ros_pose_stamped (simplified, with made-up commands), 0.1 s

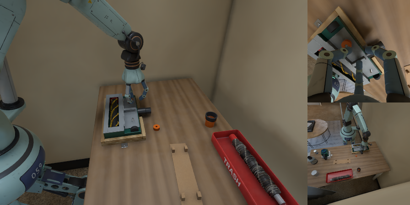R 394 247 81, -1 0 -100, 53 -85 0, 37, tips 0 -27 146, 23 12 146, -22 15 146. Base. Camera 455 -423 517, 3 82 -57, 100 -4 -1
pose: {position: {x: 0.3942, y: 0.2474, z: 0.0812}, orientation: {x: 0.961, y: 0.278, z: -0.003, w: 0.001}}
gripper: {position: 0.0370}
thumb: {thumb_x: 0.0000, thumb_y: -0.0266, thumb_z: 0.1463}
index: {index_x: 0.0233, index_y: 0.0121, index_z: 0.1462}
middle: {middle_x: -0.0223, middle_y: 0.0146, middle_z: 0.1464}
base: {forward: 0.0000, left: 0.0000, turn_left: 0.000}

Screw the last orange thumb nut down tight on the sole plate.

pose: {position: {x: 0.4203, y: 0.2154, z: 0.0836}, orientation: {x: 0.875, y: 0.483, z: -0.004, w: 0.000}}
gripper: {position: 0.0377}
thumb: {thumb_x: 0.0000, thumb_y: -0.0269, thumb_z: 0.1459}
index: {index_x: 0.0234, index_y: 0.0131, index_z: 0.1465}
middle: {middle_x: -0.0229, middle_y: 0.0138, middle_z: 0.1467}
